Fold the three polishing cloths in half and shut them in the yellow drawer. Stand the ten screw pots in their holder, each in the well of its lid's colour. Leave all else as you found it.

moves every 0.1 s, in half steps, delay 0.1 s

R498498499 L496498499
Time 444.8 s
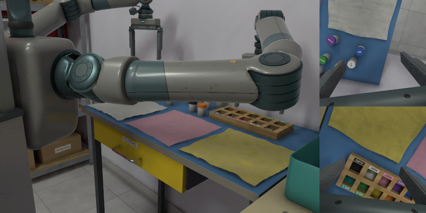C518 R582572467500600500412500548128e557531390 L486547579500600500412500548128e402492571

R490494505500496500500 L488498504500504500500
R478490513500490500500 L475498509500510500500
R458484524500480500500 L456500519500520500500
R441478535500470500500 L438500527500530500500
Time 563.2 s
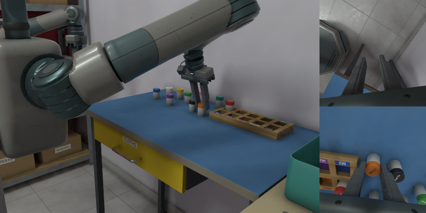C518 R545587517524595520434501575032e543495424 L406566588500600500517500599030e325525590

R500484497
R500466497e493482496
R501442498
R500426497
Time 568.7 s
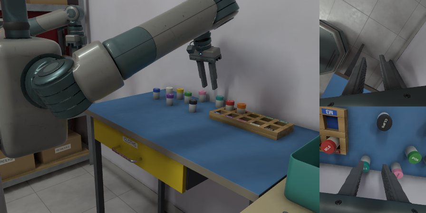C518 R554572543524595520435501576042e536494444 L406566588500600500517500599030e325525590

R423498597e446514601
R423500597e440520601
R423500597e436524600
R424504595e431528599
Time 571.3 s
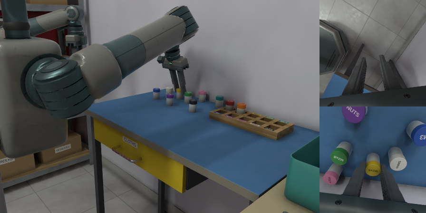C518 R528587577524595520435501576032e516507479 L406566588500600500517500599030e325525590

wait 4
R500484497
R500468497
R500444497e487474500
R500428497
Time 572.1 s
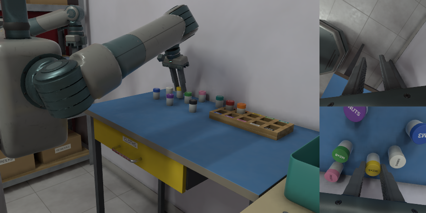C518 R528583577523595520434501576032e515505479 L406566588500600500517500599030e325525590

R500416497
R502418491
R520430470
R541448446e532468451
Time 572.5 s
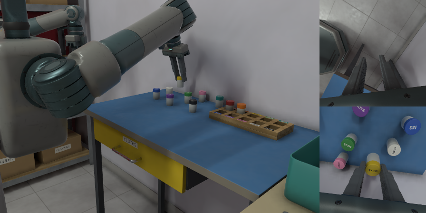C518 R529570576524595520434501576032e514499477 L405566588500600500517500599030e325525590

R562470421e551470428
R572486406e560476417
R574496400e564486413
R576498399e561490410
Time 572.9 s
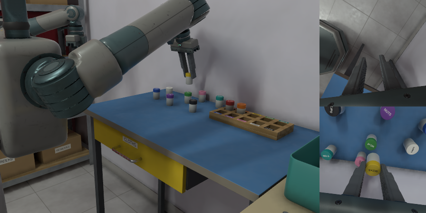C518 R541566561524595520434500576032e524493462 L406566588500600500517500599030e325525590

R574498400e555494410
R577498400e552500411
R576496402e547500411
R576498399e544504411
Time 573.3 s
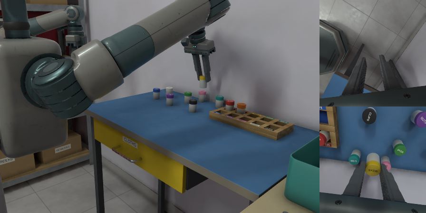C518 R554566544524595520434500575032e534492445 L406566588500600500517500599030e325525590

R574498400e538504412
R576498399e536508412
R577498400e531510414
R577498400e530514415
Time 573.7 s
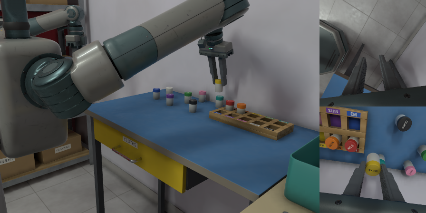C518 R566566529524595520434500575032e539492433 L406566588500600500517500599030e325525590

R576498402e526516417
R574498400e523518417
R574500400e519520419
R573502402e517520425
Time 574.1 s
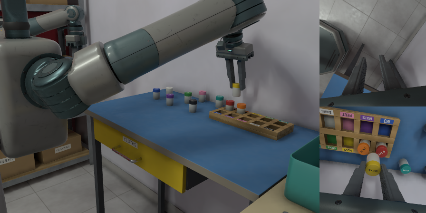C518 R581566510523595520434500575032e545495414 L406566588500600500517500599030e325525590

R562516418e514522441
R545532441
R526548467
R510554485
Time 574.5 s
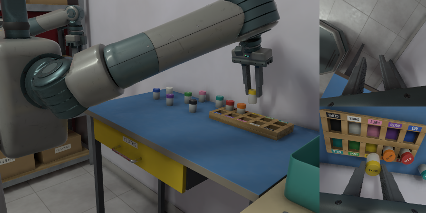C518 R589570499523595520434500575032e547498405 L406566587500600500517500599030e325525590

R501550496
R498536499
R498520496
R500508497
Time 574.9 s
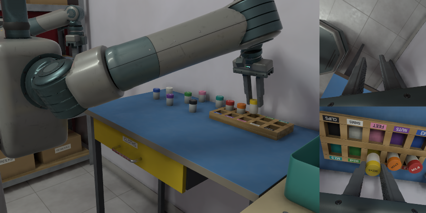C518 R590578498524595520435501576032e548502404 L406566588500600500517500599030e325525590

hold
hold
hold
R497504500
R499510502
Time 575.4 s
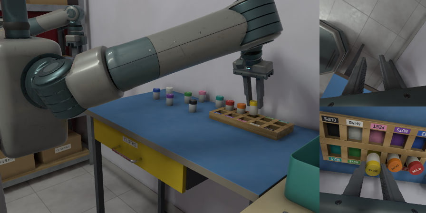C518 R590579498524595520435501576032e549503404 L406566588500600500517500599030e325525590

R499516502
R500520500
R500522497
R500522497e502508504
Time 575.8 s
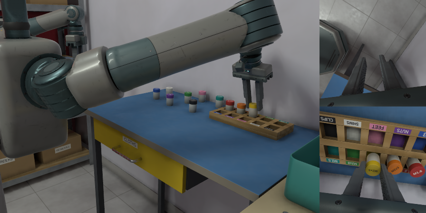C518 R590582499524595520434501576032e549504405 L406566588500600500517500599030e325525590

R500514497e502506504
Re500500506
hold
hold
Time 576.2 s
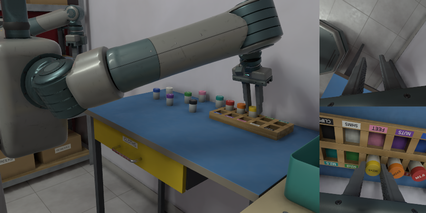C518 R590584499524595520435501576032e549505405 L406566588500600500517500599030e325525590

hold
R498498499500500500510
R498498499500500500507
hold
hold
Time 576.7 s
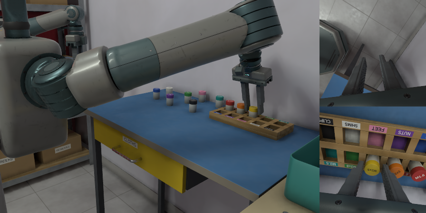C518 R590584499524595520435501576039e549505405 L406566588500600500517500599030e325525590

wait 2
R500488497
R500474497
R498454499
R495444503
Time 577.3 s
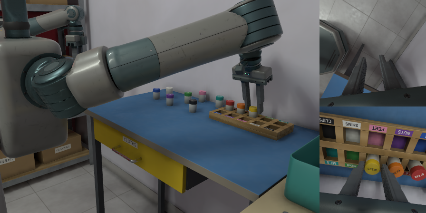C518 R590582499524595520434501576039e549504405 L406566588500600500517500599030e325525590

R479442522
R461450543e486470538
R439468566e483472559
R427486580e483476572
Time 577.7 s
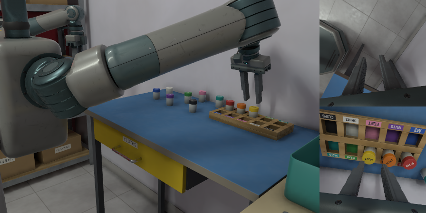C518 R586573503524595520435500576039e547499410 L406566587500600500517500599030e325525590

R420496587e482484582
R421498590500500500503e480486585
R419498589e477488586
R419498589e474490589
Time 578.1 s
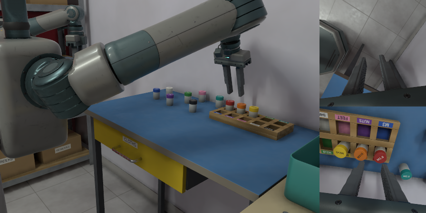C518 R573572519524595519435501576042e543495424 L406566588500600500517500599030e325525590

R419500589e472494589
R419500589e468496591
R419500589e465498591
R421498590e460500590
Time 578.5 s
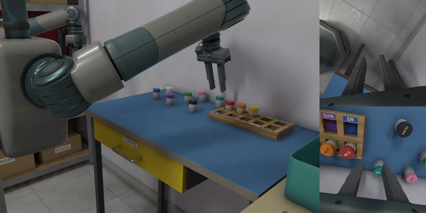C518 R559572535524595519435501576042e538494439 L406566588500600500517500599030e325525590

R419498589e458504593
R422500589e453508592
R423508584e453514589
R428518578e454518582
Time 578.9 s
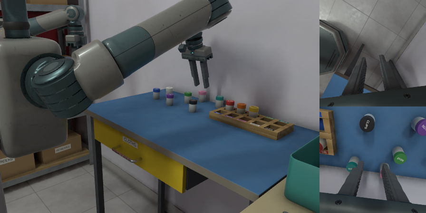C518 R546572549524595519435501576042e532494451 L406566588500600500517500599030e325525590

R448534555
R470544532
R490552512503500500500
R496554502
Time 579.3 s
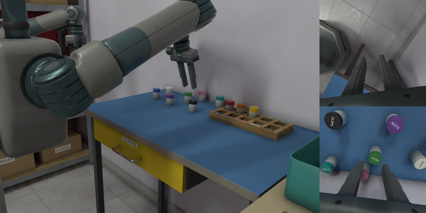C518 R536577560524595519435501576042e526497463 L405566588500600500517500599030e325525590

R500546497
R500534497
R500520497
R500508497
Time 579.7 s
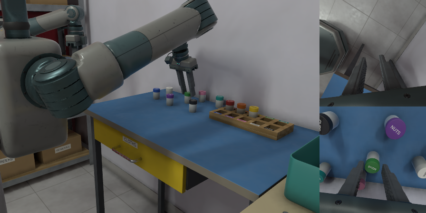C518 R536587561524595520435500576042e527502464 L406566588500600500517500599030e325525590

hold
hold
R500498497500500500496
hold
hold
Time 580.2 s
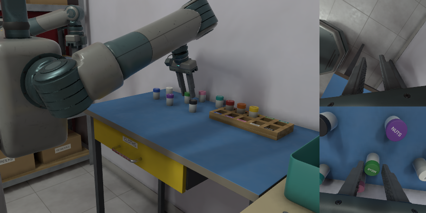C518 R536587561524595520435500576042e527502464 L406566588500600500517500599030e325525590

R500498497500500500496
hold
R500498497500500500496
hold
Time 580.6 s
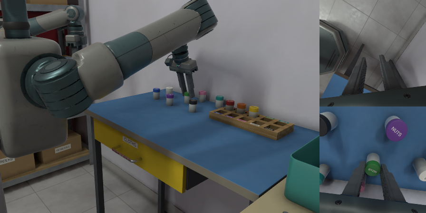C518 R536587561524595520435501576033e527502465 L406566588500600500517500599030e325525590

R500498497500500500496
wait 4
R500484497e493492502
R500468497
R500444497
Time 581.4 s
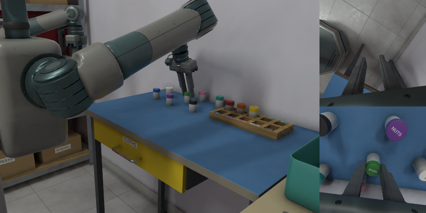C518 R536585561524595520435501576032e527501464 L406566588500600500517500599030e325525590

R497430497
R500420497
R505420494e489468491
R519430474e502470476
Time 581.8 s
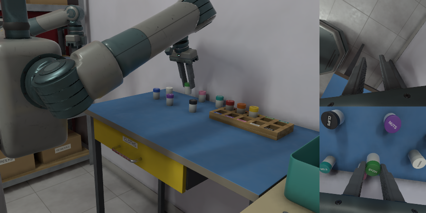C518 R536573561524595520435500576032e525496463 L406566588500600500517500599030e325525590

R539446452e518474455
R558468429e535484435
R571484416e545496423
R578494409e547500417
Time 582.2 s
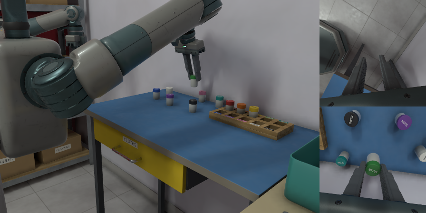C518 R545566551524595520434500576032e530491452 L406566588500600500517500599030e325525590

R579498407500500500500e546504415
R578498406e540504416
R576498407e538508419
R578498406e535510419
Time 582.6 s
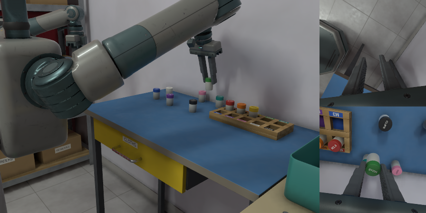C518 R558566535524595520434500575032e538491436 L406566588500600500517500599030e325525590

R579498407e532514419
R578500406e529516420
R578498406e526518423
R578498406e522518424
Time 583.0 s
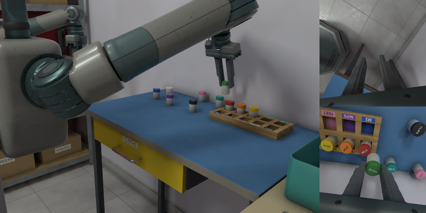C518 R571566521524595520434500575032e542493425 L406566588500600500517500599030e325525590

R579498407e518518426
R578498409e516520429
R578498409e515522434
R579498407e512522437
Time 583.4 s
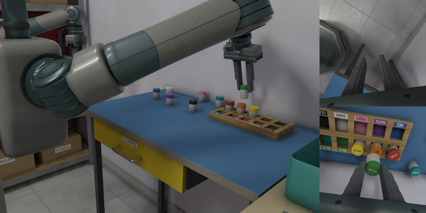C518 R586566503523595520434500575032e546497408 L406566588500600500517500599030e325525590

R577502410e511524441
R561518426e510526454
R543534447e510528469
R522550471e510528488
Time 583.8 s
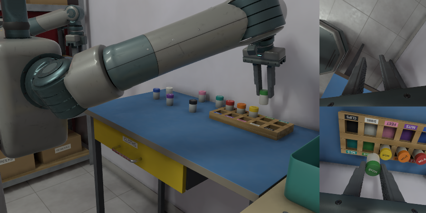C518 R597568491523595520434500575032e547500399 L406566587500600500517500599030e325525590

R508554488e510526498
R500548497
R498534499
R498520499
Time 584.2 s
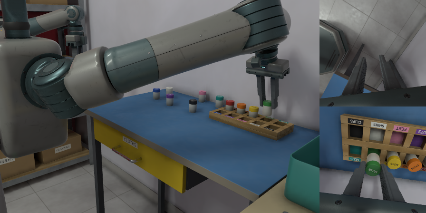C518 R599577489524595520434501576032e549505397 L406566588500600500517500599030e325525590

hold
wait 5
R498496499
hold
hold
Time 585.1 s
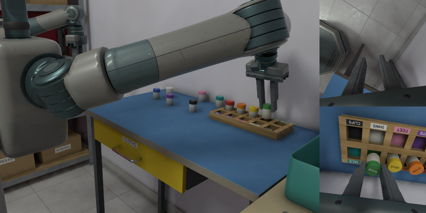C518 R599579488524595520434500576032e549505397 L406566588500600500517500599030e325525590

R498498499
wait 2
R498506499
R498512499
R498518499
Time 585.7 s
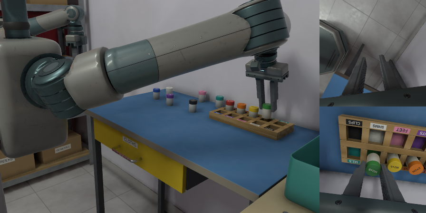C518 R599579489524595520434500576032e549506397 L406566588500600500517500599030e325525590

R500520497
R500524497
R498522496
R497516497
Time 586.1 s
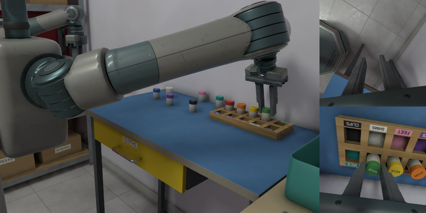C518 R599583489524595520434501576032e550507397 L406566588500600500517500599030e325525590

hold
R498500499
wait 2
R498500499500500500510
R498500499500500500507
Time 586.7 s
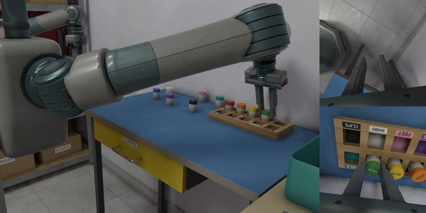C518 R599584489524595520434501576032e550508397 L406566588500600500517500599030e325525590

hold
hold
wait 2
R498486499
R498472499
